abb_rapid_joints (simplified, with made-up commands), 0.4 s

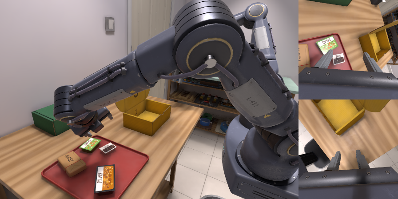R joints 16 22 18 96 -11 59 -52, 481 -210 967, 9 29 -95, 84 -53 -8, 41. L joints 34 41 14 75 23 60 -57, 581 304 906, 30 -66 -69, -42 -74 53, 82. Torso joints 469. Base. Camera 190 683 1226, 43 -82 -38, -88 -48 4
T_ROB_R: MoveAbsJ [15.8,21.5,17.7,95.8,-11.0,58.7,-52.3], v10, fine, tool0;
T_ROB_R: g_MoveTo 40.5;
T_ROB_L: MoveAbsJ [34.2,41.2,13.8,74.6,22.7,59.7,-57.4], v10, fine, tool0;
T_ROB_L: g_MoveTo 81.6;
Set_torso [468.6];
Set_base [0.0,0.0,0.0];

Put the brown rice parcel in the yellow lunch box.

T_ROB_R: MoveAbsJ [17.7,21.4,19.4,92.4,-12.4,67.5,-64.5], v80, fine, tool0;
T_ROB_L: MoveAbsJ [21.7,45.1,1.2,60.3,4.5,67.9,-43.5], v150, fine, tool0;
Set_base [0.2,0.0,0.0];
